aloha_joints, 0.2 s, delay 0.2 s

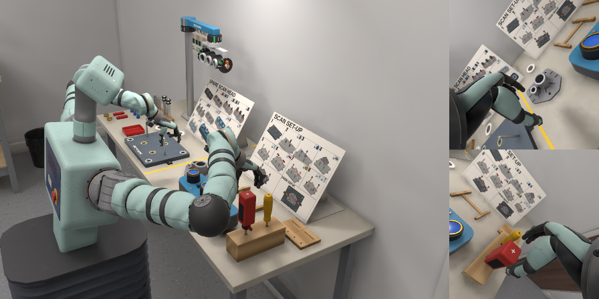R joints 78 91 -48 131 104 -91 89, 459 -258 1055, 0 0 -100, 100 2 0, 61, tips 13 3 104, 18 76 105, 4 76 105. L joints 47 98 -36 134 86 -72 77, 442 299 970, 0 1 -100, -100 9 0, 40, tips 13 -3 105, 13 -75 105, 6 -37 62. Torso joints 211. Base. Camera -151 -1180 1746, 44 77 -46, 87 -49 1
[0.828, 1.703, -0.624, 2.340, 1.506, -1.255, 1.345, 0.50, 0.013, -0.003, 0.105, 0.013, -0.075, 0.105, 0.006, -0.037, 0.062, 1.364, 1.595, -0.846, 2.280, 1.807, -1.595, 1.558, 0.75, 0.013, 0.003, 0.104, 0.018, 0.076, 0.105, 0.004, 0.076, 0.105, 0.211, 0.000, 0.000, 0.000]

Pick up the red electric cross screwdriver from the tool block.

[0.828, 1.703, -0.624, 2.340, 1.506, -1.254, 1.345, 0.49, 0.013, -0.004, 0.105, 0.013, -0.075, 0.105, 0.006, -0.037, 0.062, 1.260, 1.547, -0.886, 2.305, 1.630, -1.527, 1.593, 0.76, 0.013, 0.003, 0.104, 0.018, 0.076, 0.105, 0.004, 0.076, 0.106, 0.211, 0.000, 0.000, 0.000]
